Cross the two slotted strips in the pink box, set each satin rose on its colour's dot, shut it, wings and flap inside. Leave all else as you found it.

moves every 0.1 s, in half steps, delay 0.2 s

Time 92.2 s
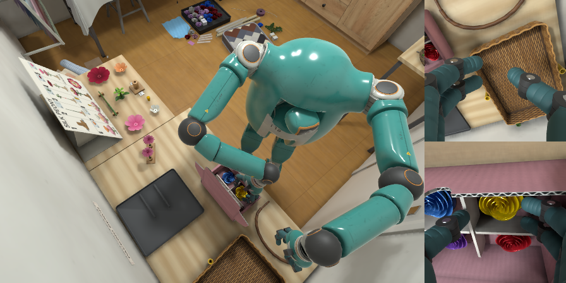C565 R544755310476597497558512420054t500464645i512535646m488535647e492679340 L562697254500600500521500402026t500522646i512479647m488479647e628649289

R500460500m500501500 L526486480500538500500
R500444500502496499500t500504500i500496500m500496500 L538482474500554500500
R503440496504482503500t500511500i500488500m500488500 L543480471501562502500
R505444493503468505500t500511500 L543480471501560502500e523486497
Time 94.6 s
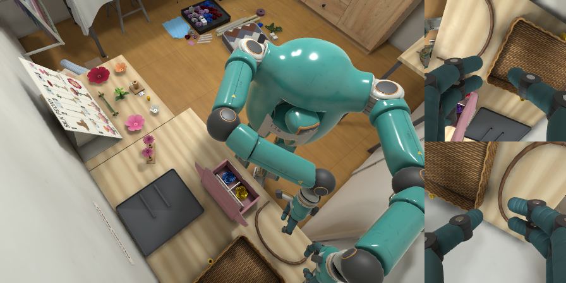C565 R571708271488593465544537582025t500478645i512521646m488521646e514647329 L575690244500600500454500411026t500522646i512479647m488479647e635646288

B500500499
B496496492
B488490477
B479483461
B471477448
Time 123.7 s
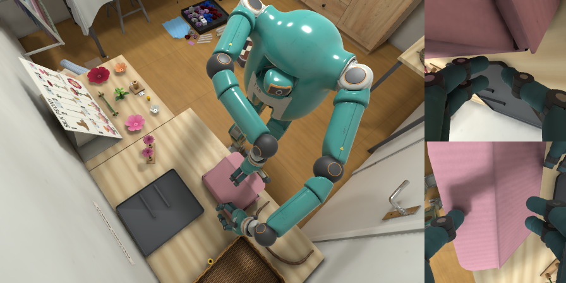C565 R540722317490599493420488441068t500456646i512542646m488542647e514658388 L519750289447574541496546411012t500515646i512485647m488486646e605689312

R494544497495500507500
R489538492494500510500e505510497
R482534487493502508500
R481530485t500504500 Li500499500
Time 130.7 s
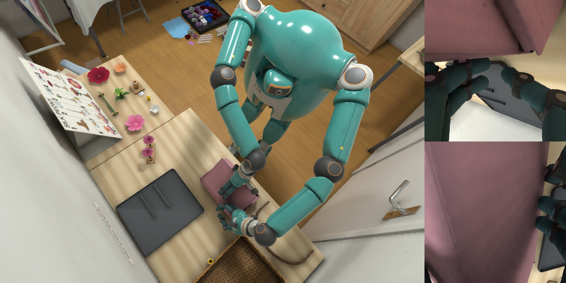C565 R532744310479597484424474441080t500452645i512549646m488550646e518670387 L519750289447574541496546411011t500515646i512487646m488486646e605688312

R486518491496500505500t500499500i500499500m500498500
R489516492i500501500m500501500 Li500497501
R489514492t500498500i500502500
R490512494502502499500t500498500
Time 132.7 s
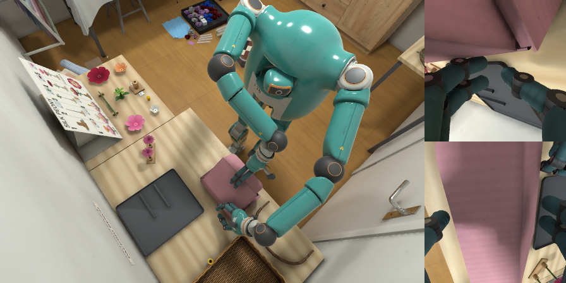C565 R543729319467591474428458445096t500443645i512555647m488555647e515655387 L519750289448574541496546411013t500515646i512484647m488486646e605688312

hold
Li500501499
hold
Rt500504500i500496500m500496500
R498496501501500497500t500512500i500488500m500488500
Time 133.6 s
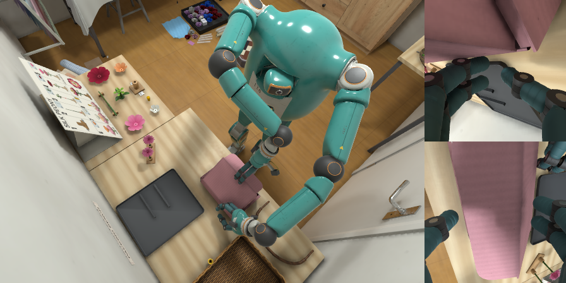C565 R544726320470592476428461443074t500454645i512545646m488545647e514653388 L519750289448574541496546411012t500515646i512486646m488486646e605688312

R492480493515500481500t500496500i500497500m500497500
R486486491515500481500t500502500
R485492488513500482500t500508500i500494500m500494500
R487500489511500486500t500519498i500486499m500486499
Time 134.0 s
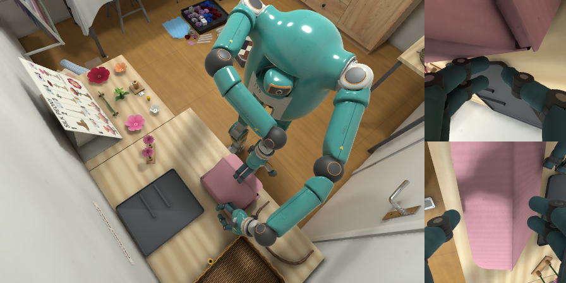C565 R542722320482597486424477439072t500453646i512542647m488542647e512654389 L519750289448574541496546411012t500515646i512486646m488486646e605688312

R491508491507500492500t500501500i500501500m500501500
R492518493504500495500
R493528495
R493536495498500501500
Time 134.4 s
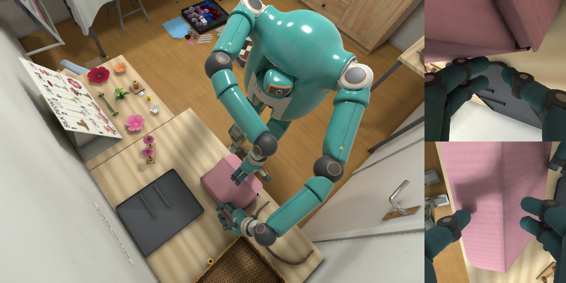C565 R540724318490599492423488438061t500460646i512539647m488539647e513657388 L519750289448574541496546411012t500515646i512486646m488486646e605688312

R492538493495500507500t500498500
R488538490492500511500
R484534486491500509500
R482532487e504512498
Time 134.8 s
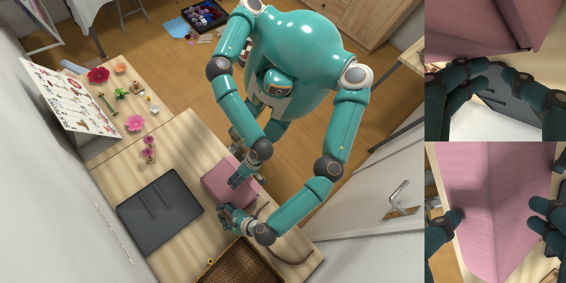C565 R538731316486598489423483438071t500455646i512542647m488542647e514662388 L519750289448574541496546411012t500515646i512486646m488486646e605688312

R486532489500500500500e507514496 Li500500501
R493530495502500499500t500503500
R500532500502500499500 Li500499501
R504526503503500496500t500505500
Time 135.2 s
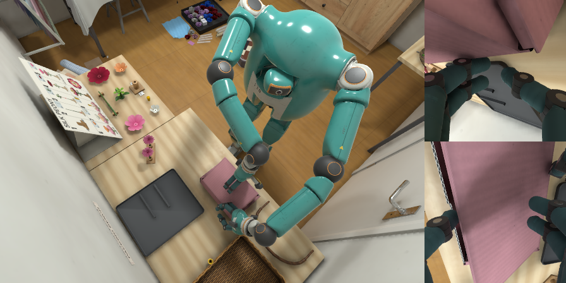C565 R536738314486598489424482438072t500453646i512542647m488542647e515665387 L519750289447574541496546411011t500515646i512487646m488486646e605688312

R508524507505500493500t500499500i500506500m500506500 Li500498501
R512520510508500489500t500497500i500507500m500507500
R514520511511500486500t500496500i500507500m500507500
R511518508511500486500i500505500m500505500
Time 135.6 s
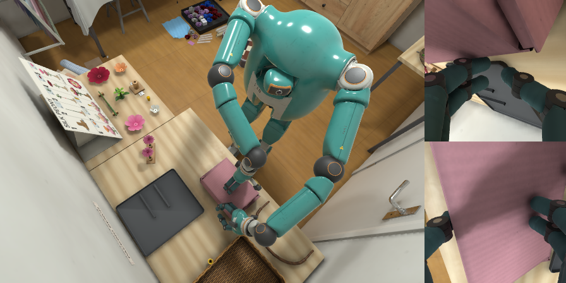C565 R538743316490599492423487438079t500451646i512547646m488547646e516669387 L519750289447574541496546411011t500515646i512487647m488486646e605688312

R508516507510500488500 Li500498500
R505512504509500491500 Li500498500
R504512503507500492500
Rm500499501
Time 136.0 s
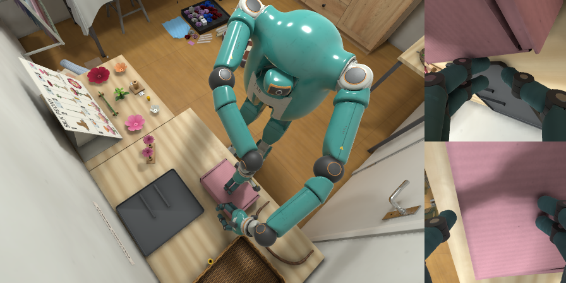C565 R539746317498600498422497437085t500450646i512552646m488552646e517672387 L519750289448574541496546411011t500515646i512487647m488486646e605688312

Ri500499501m500498501 Li500498500
R501504502i500498501m500497501
Li500497501
Ri500497501m500496501
R502498504 L499494498
R502490504i500497500m500496500 L498484496
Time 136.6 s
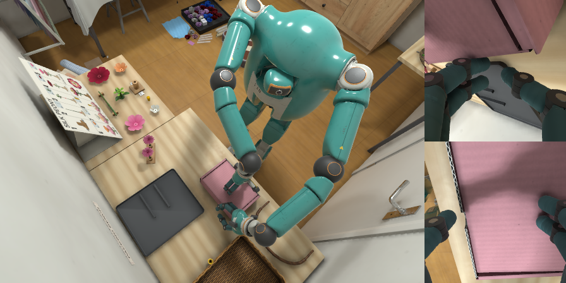C565 R539746317499600499422499437085t500450646i512552647m488552647e518673387 L519750289448574541496546411011t500515646i512486646m488486646e605688312

R501474506i500497500m500496500 L499468494
R500458513i500499500m500499500 L505456488t500505500i500497500m500496500
R500448531m500501500 L519448481t500513500i500489499m500488500
R499442546i500501500e446452521 L533444476t500514500i500488499m500487500
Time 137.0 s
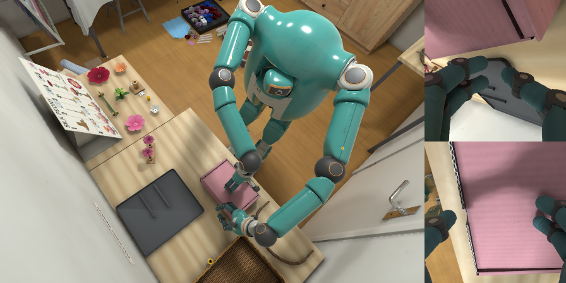C565 R539742318500600500422500437082t500449646i512549647m488548647e515670388 L519745288448574541496546411013t500515646i512484647m488486646e607685310

R499438555 L544438473t500510500
R499440559 L548436471i500495500
R498446557 L548440471
R497452551 L543446474m500499500
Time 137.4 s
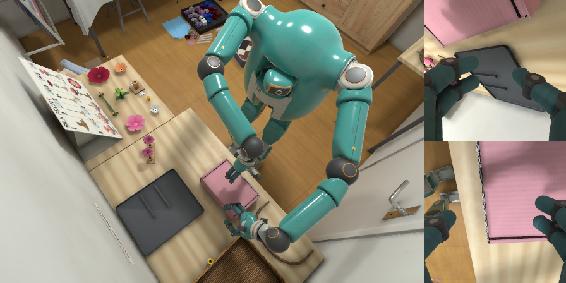C565 R539729328500600499422499437083t500449646i512549647m488549647e502659394 L527732282448575541496546411038t500528646i512473646m488474647e616678307

R499464537 L532460479
R499480521 L520476487
R500492509 L509490495
Le502492499
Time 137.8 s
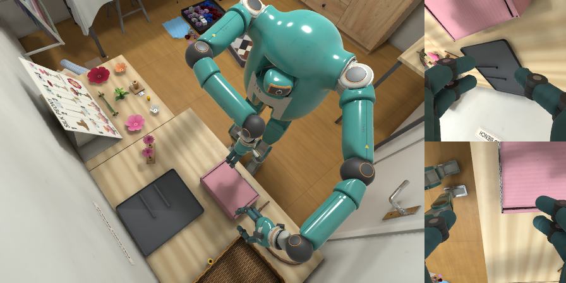C565 R539720338500600499422499437083t500449646i512549647m488549647e495654399 L535722277448575541496546411039t500529646i512472646m488473647e620674305

hold
hold
hold
hold
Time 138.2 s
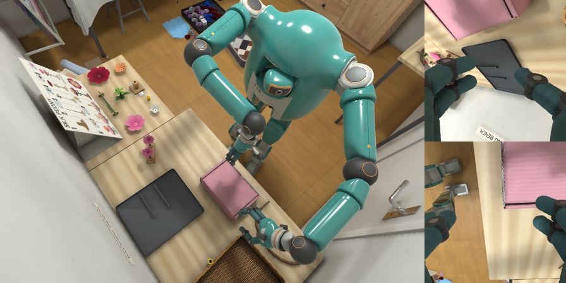C565 R539719339500600500422500437083t500449646i512549647m488549647e495654399 L536721277448575541496546411039t500529646i512472646m488472647e621673305

hold
hold
hold
hold
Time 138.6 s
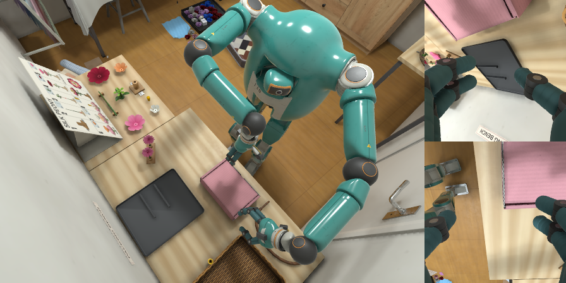C565 R539719339500600500422500437083t500449646i512549647m488549647e495654399 L536721277448575541496546411039t500529646i512472646m488472647e621673305

hold
hold
hold
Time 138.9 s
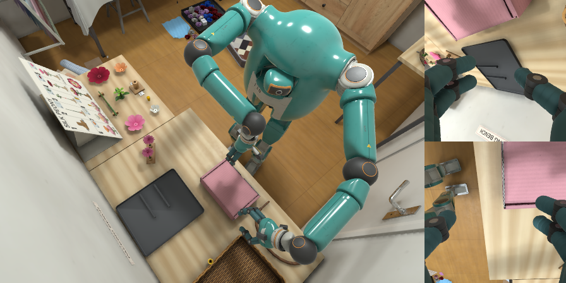C565 R539719339500600500422500437083t500449646i512549647m488549647e495654399 L536721277448575541496546411039t500529646i512472646m488472647e621673305

hold
hold
hold
hold
hold
hold
L502500499
done
